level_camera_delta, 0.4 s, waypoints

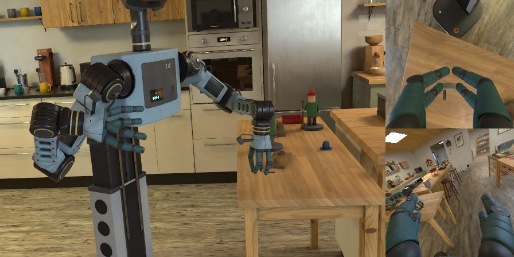R -148 241 1086, 96 19 18, 11 33 -94, 112, tips 19 -66 131, 19 66 131, -19 66 131, -19 -66 131. L 207 531 1570, -9 100 -2, -25 0 97, 3, tips 19 11 128, 19 -8 127, -19 -19 131, -19 19 131. Base. Camera 599, -1 22 97, 100 7 0

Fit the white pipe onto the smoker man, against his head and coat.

R500500499500500500500 L500500499500500500499t500500500i500500500m500513495r500486496 B498503500
